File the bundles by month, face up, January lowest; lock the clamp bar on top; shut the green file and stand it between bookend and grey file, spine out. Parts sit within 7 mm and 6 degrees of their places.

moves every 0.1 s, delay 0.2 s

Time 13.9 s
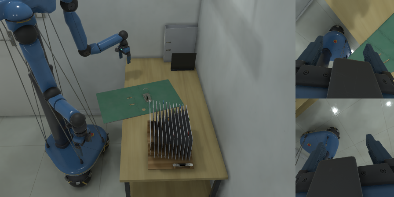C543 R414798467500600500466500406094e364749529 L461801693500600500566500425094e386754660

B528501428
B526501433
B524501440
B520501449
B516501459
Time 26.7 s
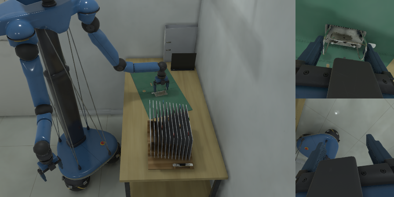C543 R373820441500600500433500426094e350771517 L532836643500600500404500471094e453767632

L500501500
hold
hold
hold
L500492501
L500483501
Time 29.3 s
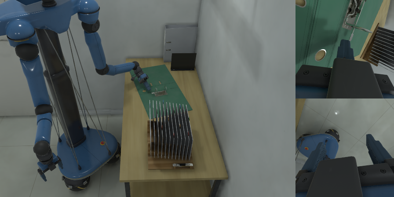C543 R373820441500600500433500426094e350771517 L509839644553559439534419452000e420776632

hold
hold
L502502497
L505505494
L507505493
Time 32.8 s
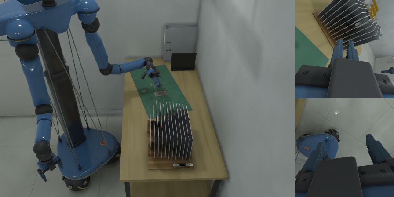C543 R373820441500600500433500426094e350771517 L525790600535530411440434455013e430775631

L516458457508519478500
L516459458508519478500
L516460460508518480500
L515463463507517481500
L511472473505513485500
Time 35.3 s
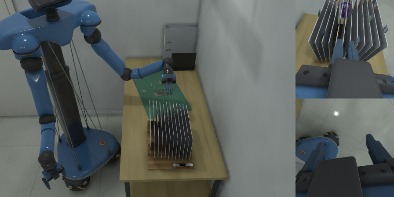C543 R373844441500600500433500426094e350793517 L541775560503542409400501498013e466781621

R500520500e500521500 L500520500e500521500
R500520500e500521500 L500521500e500521500
R500520500e500521500 L500520500e500520500
R500519500e500520500 L500519500e500520500
R500519501e500520500 L500519500e500520500
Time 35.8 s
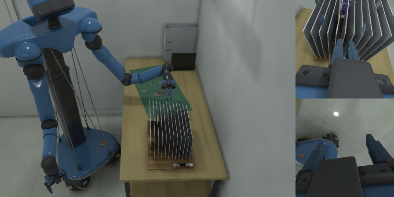C543 R373855441500600500433500426094e350805517 L541787560503542409400501498013e466793621

R499518501e500520500 L500518500e501520500
R499513500e500519500 L500513500e502518500
R500506500e500512499 L500506501e502511500
hold
R500500500
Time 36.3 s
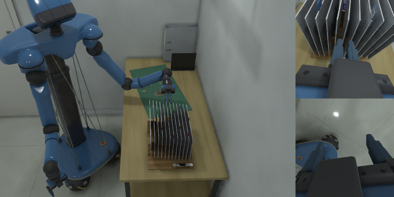C543 R373865441500600500433500426094e350816517 L541797560503542409400501498013e466804621

L499500500
hold
hold
L501504494
L501507488
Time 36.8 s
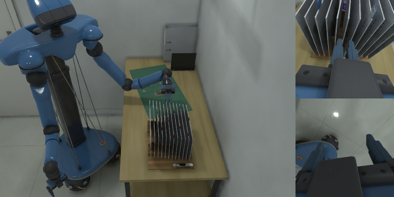C543 R373865441500600500433500426094e350817517 L541797560503542409400501498013e467805621

L502510481500501499500
L502512476
L501509479
L500506486
L500503494
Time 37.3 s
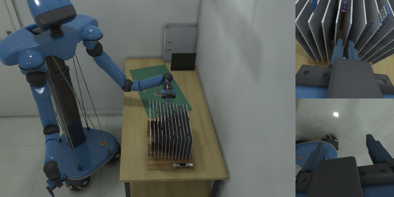C543 R373865441500600500433500426094e350817517 L542801552502542409400502499013e467804618

hold
hold
L500500500500500500488
hold
hold
hold
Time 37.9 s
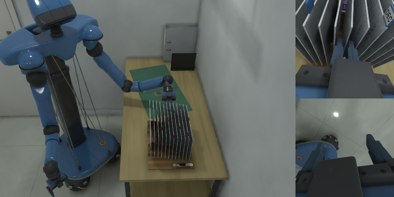C543 R373865441500600500433500426094e350817517 L542803549502542409400502499013e466804616

hold
hold
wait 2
L500490505
L499479510498500500500
L499463517496500500500
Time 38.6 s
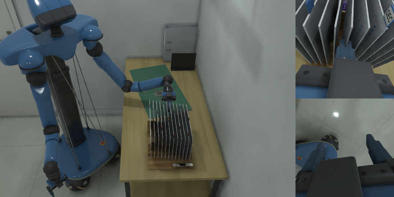C543 R373866441500600500433500426094e350817517 L542803549502542409400502499002e466804616

L498450523494500499500
L498442527493500499500
L498441529493500500500
L498440530493500500500
L498441530493500500500
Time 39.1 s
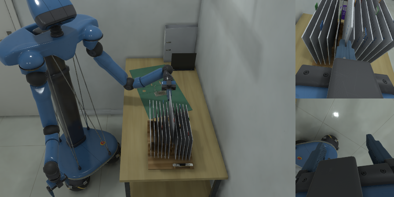C543 R373865441500600500433500426094e350817517 L541782559503536407400503498002e471801621

L499444531495499499500
L500449531497496497500
L502460530501488493500
L503474528506481490500
L504489524510476488500
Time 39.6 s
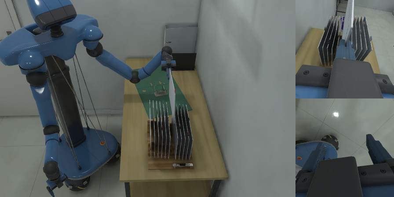C543 R373866441500600500433500426094e350817517 L541751576506528404400504495002e481792630

L504503520513472487500
L501516514515470489500
L497526510516470493500
L492534506516471496500
L487540503516473498500
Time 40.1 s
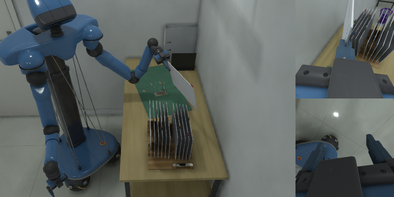C543 R373865441500600500433500426094e350817517 L542748588555541427417530454002e477796630

L482544501515474501500
L478546500515475502500
L477548499517476501500
L476548498519476501500
L477549498522477499500
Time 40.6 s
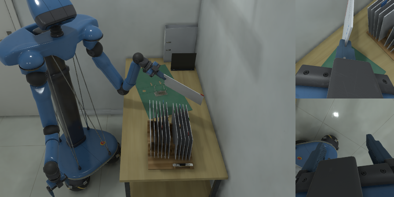C543 R373866441500600500433500426094e350817517 L535769591581554480449550430002e456810613

L478549498525478496500
L478548500527480493500
L477545502529482490500
L477540504529486488500
L478536505527490488500
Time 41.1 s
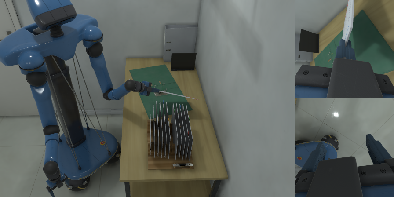C543 R373866441500600500433500426094e350817517 L522796590580545540483580443002e430819610

L482534508522494492500
L487531511517497496500
L492528512513499500500
L495526512510500502500
L497520510507500502500
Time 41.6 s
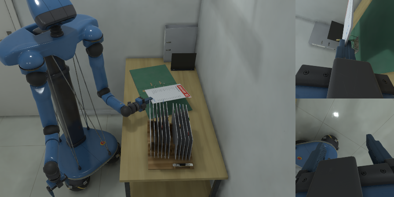C543 R373866441500600500433500426094e350817517 L512816594575506566506599484002e420822618

L498512506504500501500
L499505503
hold
L500499500501500499500
L500499500
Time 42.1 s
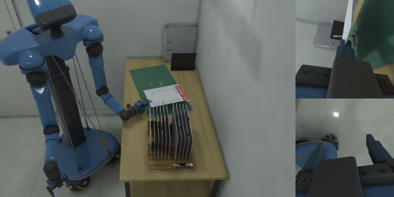C543 R373866441500600500433500426094e350817517 L510826598575501566503600495002e417822622

hold
L500500500
L500502501
L500505501500500499500
L501509501498500499500
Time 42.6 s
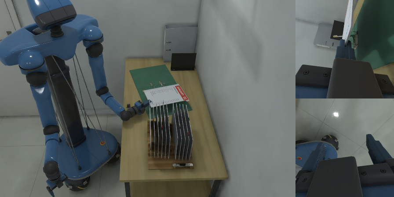C543 R373866441500600500433500426094e350817517 L510826598575500566503600496002e417822622

L501512501496500498500
L500513501492500497500
L499511501488500496500
L499508502488500497500
L499504502492500497500
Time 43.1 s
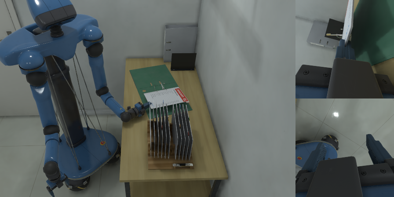C543 R373866441500600500433500426094e350817517 L511832598575505566506599486002e417822622

hold
L500500500499500499500
L500500500
hold
L500499500500500500511
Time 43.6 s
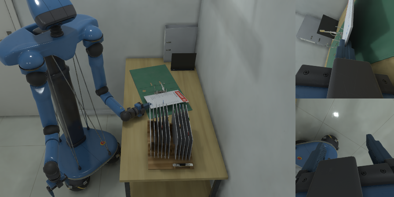C543 R373866441500600500433500426094e350817517 L510834599576510565508597475002e416822623

hold
hold
L499499500501500499500
hold
hold
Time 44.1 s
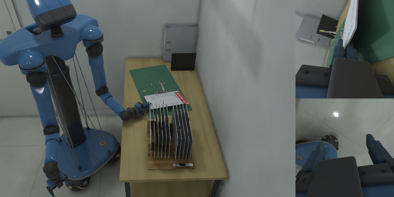C543 R373866441500600500433500426094e350817517 L510834599575510565508597475013e416822623

hold
hold
L495503499497500503500
L489506497495500506500
L482507495492500510500
L477506494490500512500
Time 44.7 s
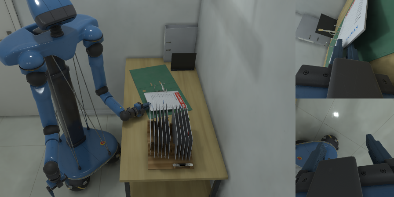C543 R373866441500600500433500426094e350817517 L509835598575514564506596473013e416822623

L480496493490501510500
L488486492492503508500
L504480490491508507500
L521478486488514508500
L536480482483521509500
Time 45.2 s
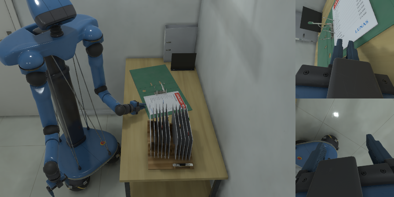C543 R373866441500600500433500426094e350817517 L500833594573538557487590458013e413822626

L544483478479526511500
L545483476477528511500
L544483475477527510500
L542483476478526510500
L542482477479526510500
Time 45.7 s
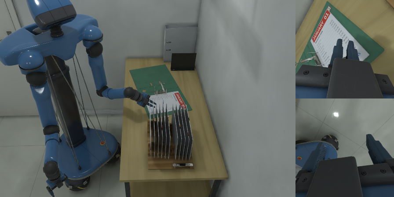C543 R373866441500600500433500426094e350817517 L521823583577564505449565443013e418822623

L542482477479527511500
L541481477478528511500
L539480479478527511500
L538480480479526511500
L534481482480524511500
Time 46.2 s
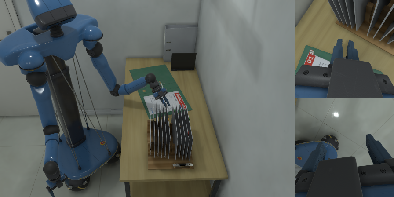C543 R373866441500600500433500426094e350817517 L544812570550566444414530459013e444816619

L529483485483521510500
L526485488485518508500
L520487491488514506500
L514491494492510505500
L507495496496505503500
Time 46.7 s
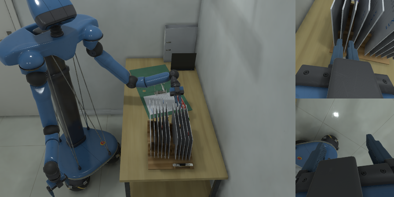C543 R373866441500600500433500426094e350817517 L560803562510547412401506492013e475798621

L502498499
L500500500500500500500
hold
hold
L500502496
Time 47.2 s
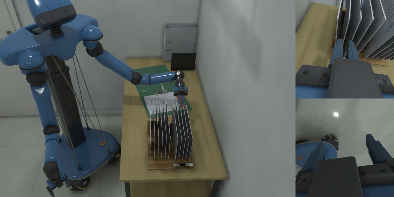C543 R373866441500600500433500426094e350817517 L563801560503542409400502498013e483789621

L500505490
L501508482
L501510476
L501509479
L500507485500500501500
L500503493
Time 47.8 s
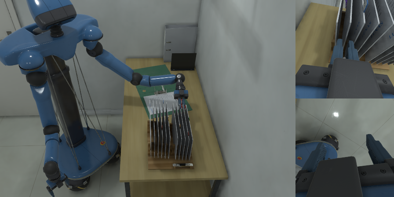C543 R373865441500600500433500426094e350817517 L564804553503542409400502498013e483788617

hold
hold
L500500500500500500487
hold
hold
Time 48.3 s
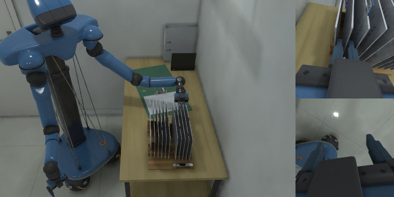C543 R373865441500600500433500426094e350817517 L564806549502542409400502498013e484788615

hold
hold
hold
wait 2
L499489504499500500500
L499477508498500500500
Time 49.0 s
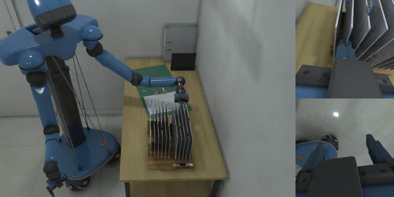C543 R373866441500600500433500426094e350817517 L564806549502542409400501498002e484787615

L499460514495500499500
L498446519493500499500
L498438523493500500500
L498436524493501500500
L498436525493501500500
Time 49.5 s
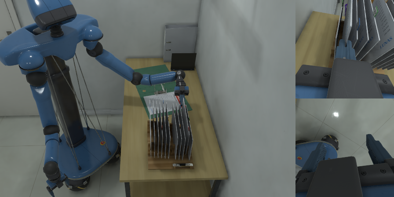C543 R373866441500600500433500426094e350817517 L564794554503539408400502498003e484787618

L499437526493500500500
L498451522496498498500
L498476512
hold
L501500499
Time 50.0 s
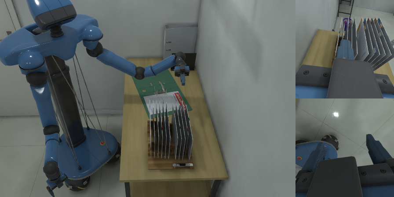C543 R373866441500600500433500426094e350817517 L563758568504527404400503496000e490780626

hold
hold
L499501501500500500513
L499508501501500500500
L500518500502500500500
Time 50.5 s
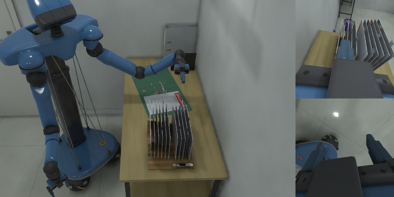C543 R373866441500600500433500426094e350817517 L563756569505527404400504496000e490780626

L501534500504500501500
L501547501505500501500
L501554501505501501500
L501556501506501501500
L500554501506500501500
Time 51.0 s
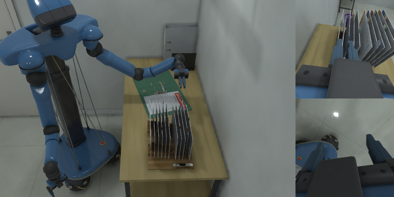C543 R373866441500600500433500426094e350817517 L563770569504532405400503496013e487784626

L500550501506500500500
L500538501505500500500
L500524501
L500511501
L500503501501500500500
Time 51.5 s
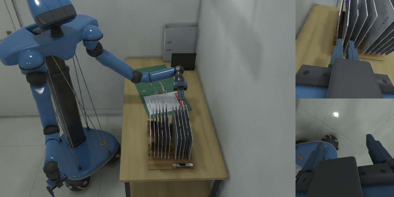C543 R373866441500600500433500426094e350817517 L563796569503541409400502498013e483790625

hold
hold
hold
hold
L500499499
hold
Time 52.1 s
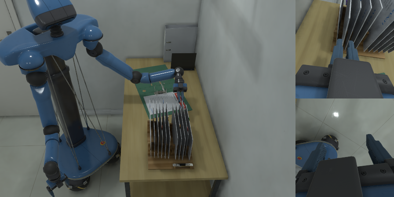C543 R373866441500600500433500426094e350817517 L563801570503542409400502498013e483790625

hold
hold
L501502495
L501505488
L501509480
L501511476
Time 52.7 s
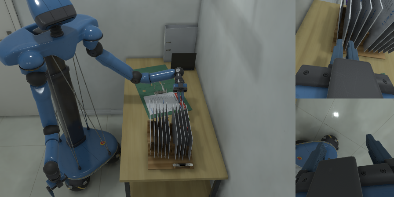C543 R373866441500600500433500426094e350817517 L563801569503542409400502498013e483790624

L501510480500500501500
L500506487
L500503494500500500500
hold
hold
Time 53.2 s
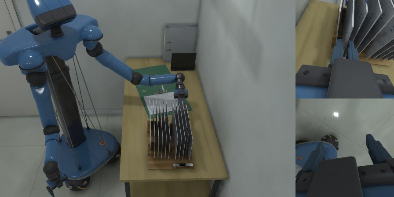C543 R373866441500600500433500426094e350817517 L564806559502542409400501498013e483789620

L500499500500500500487
hold
hold
hold
hold
hold
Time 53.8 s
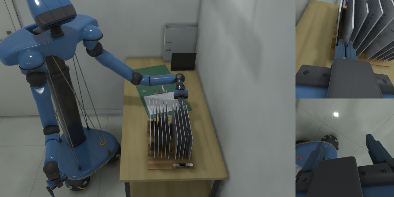C543 R373866441500600500433500426094e350817517 L564806558502542409400501498002e483789619

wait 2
L499490502
L499477504499500500500
L499459506497500499500
L499445507496500500500
L498436509496500500500
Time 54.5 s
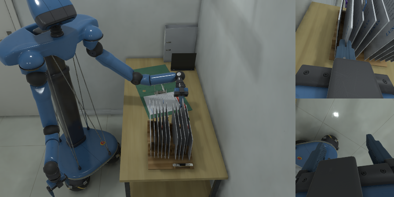C543 R373866441500600500433500426094e350817517 L564800559502542409400501498002e484788620

L498433510496500500500
L499433511496501500500
L499434511496500499500
L498439512498497497500
L496447512501494494500
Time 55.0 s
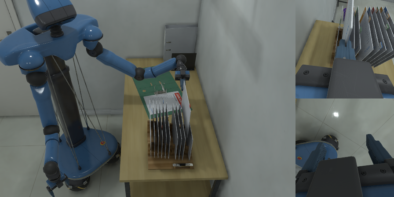C543 R373866441500600500433500426094e350817517 L563765564502537407400501498002e490780622

L493462512506488488500
L490480512511482484500
L486501511514477484500
L483517510516474485500
L480530509517472487500
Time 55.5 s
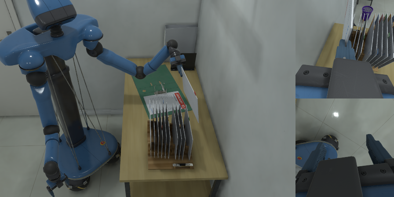C543 R373865441500600500433500426094e350817517 L560745571531545417405523477002e491778623

L477539509517471490500
L473544511516471493500
L470546512516471494500
L469546513517472494500
L468545513518473494500
